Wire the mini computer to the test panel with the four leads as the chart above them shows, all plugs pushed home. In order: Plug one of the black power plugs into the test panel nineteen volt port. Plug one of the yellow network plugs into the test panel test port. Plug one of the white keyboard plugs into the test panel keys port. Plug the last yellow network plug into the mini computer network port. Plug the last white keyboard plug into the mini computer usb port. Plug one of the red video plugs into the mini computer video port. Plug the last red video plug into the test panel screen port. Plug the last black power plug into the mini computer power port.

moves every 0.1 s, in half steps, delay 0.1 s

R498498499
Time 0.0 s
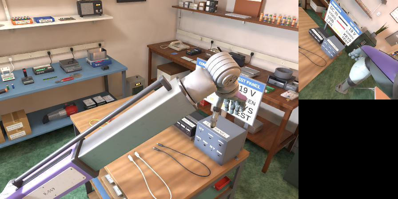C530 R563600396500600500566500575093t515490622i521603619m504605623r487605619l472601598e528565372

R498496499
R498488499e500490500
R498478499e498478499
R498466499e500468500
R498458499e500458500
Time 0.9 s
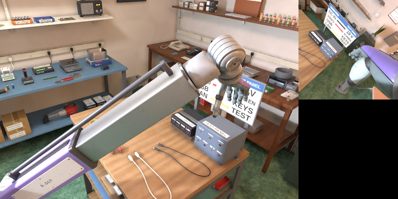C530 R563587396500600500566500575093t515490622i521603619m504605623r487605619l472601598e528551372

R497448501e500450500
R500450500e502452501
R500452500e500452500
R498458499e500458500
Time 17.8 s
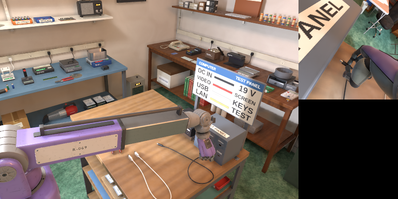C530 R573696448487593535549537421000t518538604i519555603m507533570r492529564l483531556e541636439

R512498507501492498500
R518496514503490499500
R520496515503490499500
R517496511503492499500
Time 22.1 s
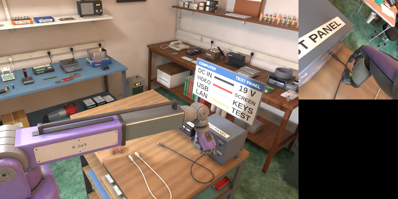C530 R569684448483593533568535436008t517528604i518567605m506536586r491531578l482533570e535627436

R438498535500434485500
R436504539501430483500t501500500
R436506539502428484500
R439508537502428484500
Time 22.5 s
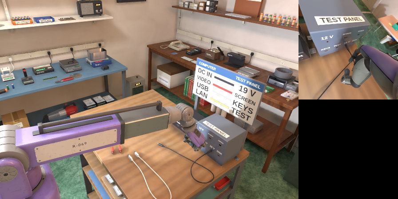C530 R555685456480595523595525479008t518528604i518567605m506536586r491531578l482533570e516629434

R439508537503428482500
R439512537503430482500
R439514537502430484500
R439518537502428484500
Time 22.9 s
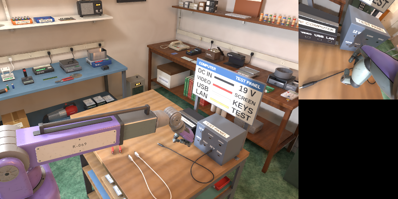C530 R544687463482597514595513527008t518528604i518567605m506536586r491531578l482533570e505632432

R438518539502428484500
R442522536504432484500
R448524532504438486500
R460528524502450490500
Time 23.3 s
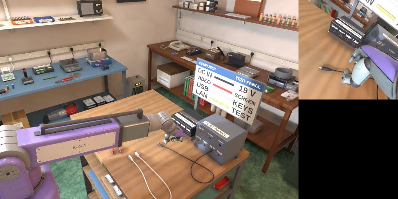C530 R532692470488599508573503568008t518528604i518567605m506536586r491531578l481533570e499638431

R469532517502464494500
R480530511502478496500
R490524504501490498500
R497516501
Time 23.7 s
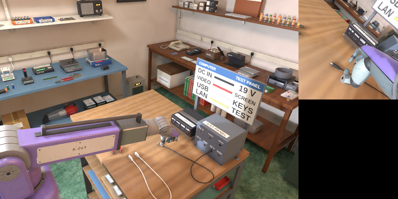C530 R528698473491599507560500580008t518528604i518567605m506536586r491531578l482533570e498643432

hold
R501502498502500501500
hold
R499498497
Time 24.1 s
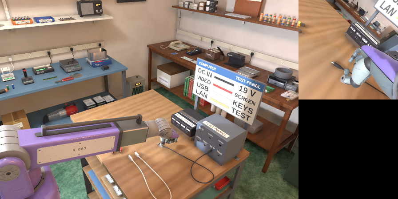C530 R528699473491599507560500580008t518528604i518567605m506536586r491531578l482533570e498644432

R498498499
R492504503
R485512509
R480522511500502500500
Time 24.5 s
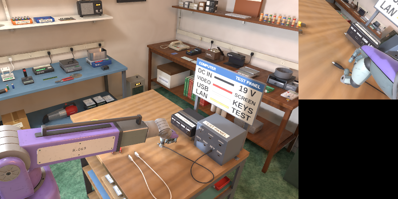C530 R527700474491599507560500580008t518528604i518567605m506536586r491531578l482533570e497645433

R478528512
R486530507
R493528501
R498520499
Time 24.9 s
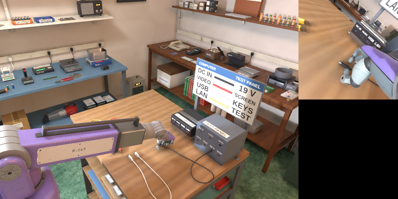C530 R524706476490599507561500579008t518528604i518567605m506536586r491531578l482533570e494650434

R500510500
hold
R499500497
hold
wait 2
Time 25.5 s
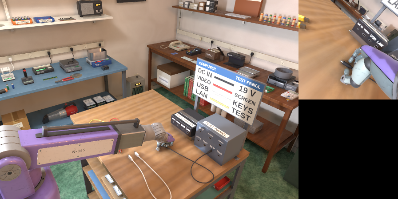C530 R524707476491599507561500580008t518528604i518567605m506536586r491531578l482533570e494651434

Rt500503500i500497500
Rt499505500i500496500
Ri500496500
Rt500503500i501495500
Ri501495499
Rt501501500i501495499
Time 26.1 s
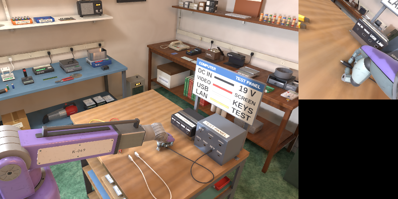C530 R524707476491599507561500580001t517533604i519562605m506536586r491531578l482533570e494651434

Rt500502500i500495499
Rt500503500i500495499
Rt500504500i500498499
R501502498t501503498i501496498r500500499l501500500
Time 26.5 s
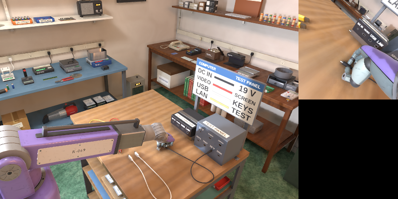C530 R524707476491599507561500580000t518535604i519557604m506536586r491531578l482533570e494651434

Rt501511493i502489492m500498496r501499496l501499497
R500500500t502518488i504483487l502499496
Rt502519488i503482486m500498496r500499496
Rt503521486i503482486m501498496r500499496l502500496
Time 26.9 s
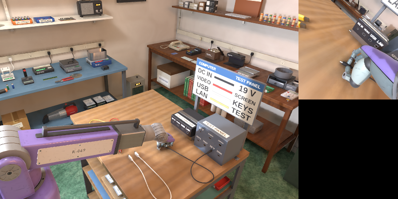C530 R524708476491599507561500580000t517537604i521555602m506535583r492531575l483532567e495651434

R499500497i503483487m501499496r500499496l501499496
Rm500499496r500499496l501499496
Rm500499496r500499496l501499496
Rm500499496r500499496l501500496
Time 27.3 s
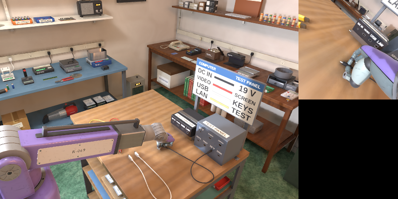C530 R524707476491599507561500580000t517537604i520555602m507534579r492530572l483531563e494651434

Rt503520485m500499496r500499496
R501498498m500499496r500499496l500500498
R501494498m500499496r500500496l500500498
R500488500
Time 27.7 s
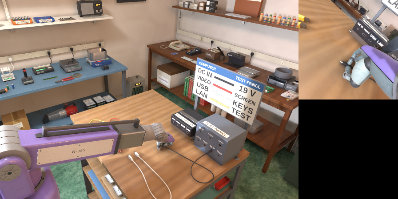C530 R524707476491599507561500580000t517538604i520555603m507532574r492528567l484530558e495651434

R497478507500504500500m500500497r500500497
R493472517500510500500
R486472533500518500500
R480476548502526501500
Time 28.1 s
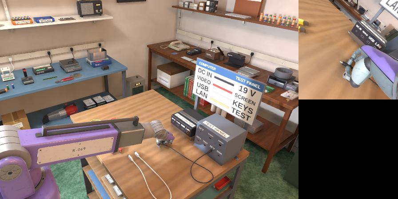C530 R523704477491599507563500578000t517538604i520555603m507532571r492528565l483531557e493648436

R470488568502530501500
R463500580500532500500
R456510581500524500500
R456512575500516500500t504520484r500501498
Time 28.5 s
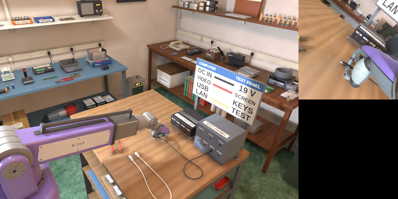C530 R517702492492599509578501562000t517538604i520555603m507532570r492528565l483531557e482647452

R460514559
R467516547
R476516531
R484514517
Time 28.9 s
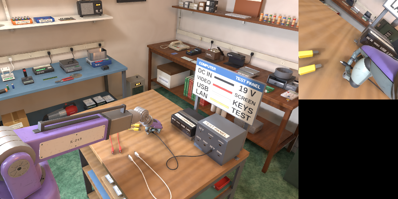C530 R509705504492599509581501559000t518538604i520555603m507532570r492529564l483531557e477650462

R493508506
R497504501
hold
hold
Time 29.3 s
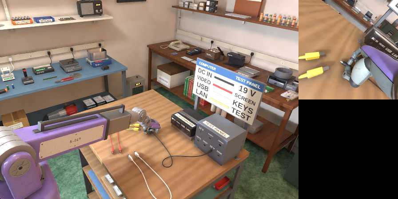C530 R508707505492599510581501559000t518538604i520555603m507532570r492529564l483531557e476651463

Rt502516488i503486491
Rt501506496i501495497r500500499
Rt500499500i500501500r500500501
Rr499500500
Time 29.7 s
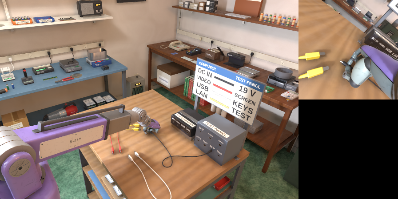C530 R508707505492599510581501559000t518538604i520556603m507532570r493529564l483531557e476651463

Rt500499500r500500499
Rt500499500i500500499r500500499
Rt500496501i500502500
Rt499493500i499507502m500501505r500500503l500500502
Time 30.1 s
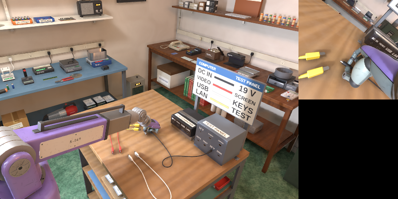C530 R508707505492599510581501559000t518536605i519558603m507532570r493529565l483531557e476651463

Rt499489499i498512502m500502509r499501507l499500508
Rt498487500m500502509r499501505l499500507
Rt499491499i499505500m500503509l499501509
Rt500499500i499502501m499502508r500501503
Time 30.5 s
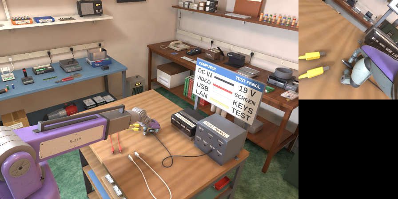C530 R508707505492599510581501559012t517524604i518568605m507534579r492530571l482530563e476651463

Rt500501500m499502507r499502507l500502507
Rt500504499i500497499m500501503r500501505l501501504
Rt501506498i501494498m500499497r500500498l502500499
Rt500507498i501493497r500499496l502500496
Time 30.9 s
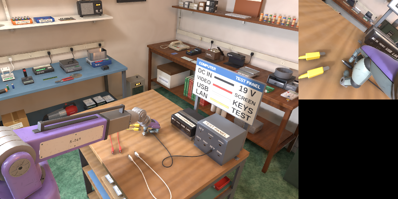C530 R508707505492599510581501559012t517525604i518567605m506536586r492531577l482532570e476651463

Rt500501501i499502501m500501502r500500502l500501501
Ri499505502m500501503r499501503
Rl500501502
Rm500501501r500500501l500501502
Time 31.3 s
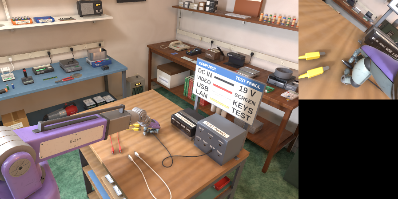C530 R508707505492599510581501559009t517528604i518567605m506536586r491531577l482532569e476651463

hold
hold
Rl501500501
hold
R501500498i499502501
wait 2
R501494498
R501484498
R501468498i500501501
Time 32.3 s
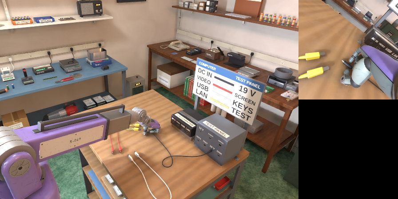C530 R508707505492599510581501559011t517527604i517569605m506537587r492531578l482532571e476651463

R501452498i500499500
R501432498
R501416498
R500414496
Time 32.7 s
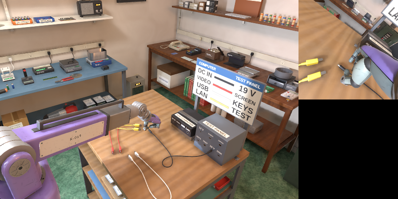C530 R508694506492599510581501559010t517527604i517569606m506537587r492531578l482532571e476640462

R500422496
R501442498
R501462498
R501480498
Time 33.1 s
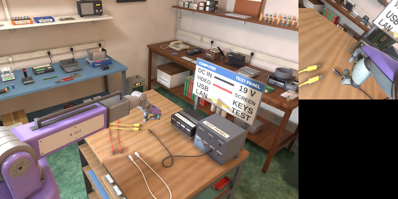C530 R508682505492599510581501559010t517527604i517569606m506537587r492531578l482532571e476630462

hold
hold
R499498497
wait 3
Rt501497503i499504505
Rt502489511i498515512
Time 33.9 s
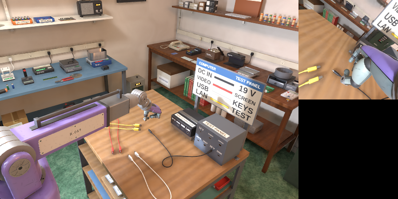C530 R508681505492599510581501559011t517527605i517569607m506537587r492531578l482532571e476629462

Rt500477516i497527513
Rt496470514i499527508
Rt498475507i501520501
Rt499484502i501510499
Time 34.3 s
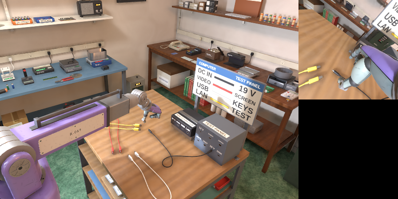C530 R508681505492599510581501559056t516497622i515599619m506537587r492531578l482532571e476629462

hold
Rt500497500
Rt499502500i500499501
R496498500498496495500t499506500i500495502
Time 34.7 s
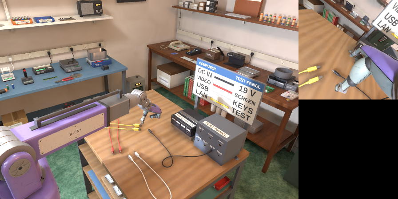C530 R508681505492599510581501559064t516491622i516603619m506537587r492531578l482532571e476629462

R488500502496490490500t499509500i500492502
R477504503491480481500t499510500i499491503
R467506506485472474500t499511499i499490502
R458508508480464466500t500511500
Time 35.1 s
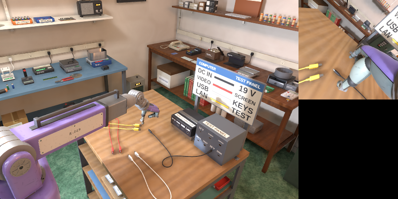C530 R505682506503600503573496568047t515502622i515593621m506537587r492531578l482532571e470631463

R450510510477456460500t500510500i500492501
R447512508475452455500t500508500i500492501
R445514507475452455500t500506500i500490501
R444514509475452455500t500505500i500490501
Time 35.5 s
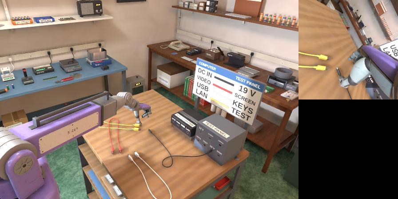C530 R496685508533594493546491588032t515513622i515583623m506537587r492531578l482532571e456635464

R447516508476454458500t500504500i500489500
R452522506477458460500t500505500i500490500
R459526505481464466500t500506500i500494500
R471528503487472475500t500507500i500494500
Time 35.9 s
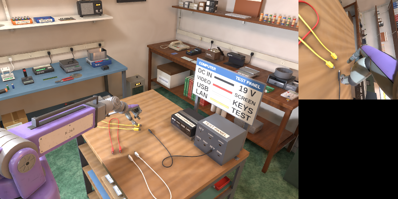C530 R487688510560580493517496599020t515519622i515571623m506537587r492531578l482532571e445642463

R480530500492480484500t500507500
R490524498495490491500t500503500
R496518498t500504500
R500510500t500503499i500496500r500500499l500500499
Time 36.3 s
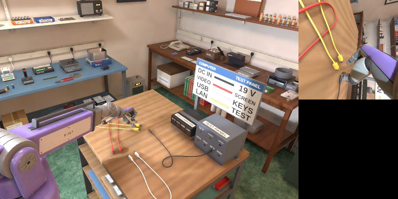C530 R485693510567574495507500600012t515525622i515567623m506537587r492531578l482532571e442647463

Rt500503500i500501500l501500500
Ri500501500l501500500
Rl500500501
hold
